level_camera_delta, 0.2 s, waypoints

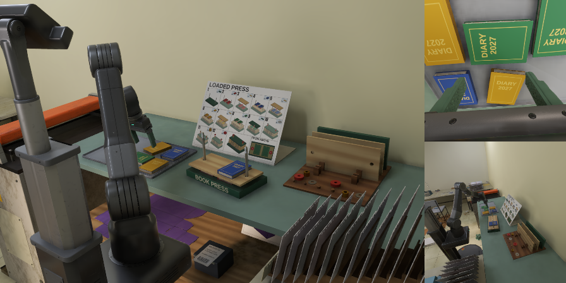R -330 683 1671, 16 97 21, -81 1 59, 90. Base. Camera 760, -3 39 92, 100 7 0

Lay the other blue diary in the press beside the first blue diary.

R498500500 B505490500
